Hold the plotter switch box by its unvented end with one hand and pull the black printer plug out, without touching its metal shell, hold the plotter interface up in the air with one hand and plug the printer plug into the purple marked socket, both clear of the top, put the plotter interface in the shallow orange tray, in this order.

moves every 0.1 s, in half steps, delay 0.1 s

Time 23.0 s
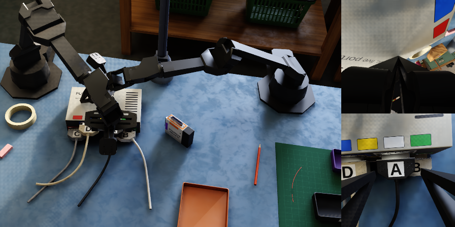C549 R467756449499593537600499504066 L437756478426567506452454425000

R497500497507500496500
R497498497
hold
hold
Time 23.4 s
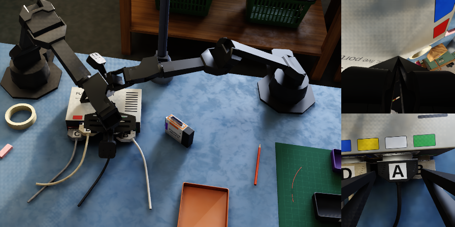C549 R466758450499591541600499504066 L437756478426567506452454425000

hold
R505492496
R507496499
R508502501497498497500
R508506503
R506506508500498497500
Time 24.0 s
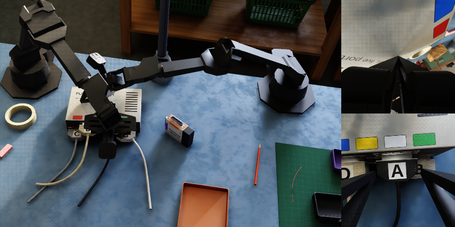C549 R466759450500591540600498504066 L437756478426567506452454425000

R506506508
R506506508502498499500
R505506506
R505502506
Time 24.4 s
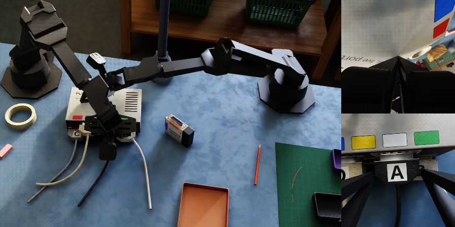C549 R466761450500591541600499504066 L437756478426567506452454425000

hold
hold
hold
R506496508499498498500
R508498512500500500500
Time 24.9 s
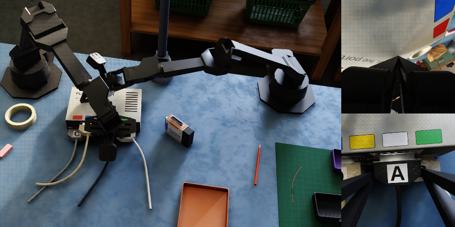C549 R466762450499591542600499504066 L437756478426567506452454425000

hold
hold
R505494506
hold
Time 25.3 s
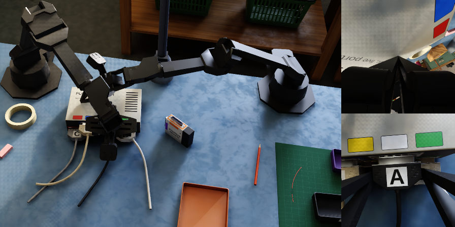C549 R466762452499591542600500504066 L437756478426567506452454425000

R505492503499500498460
R505492503499500498460
R507490502499500498460
R507490502499500498490
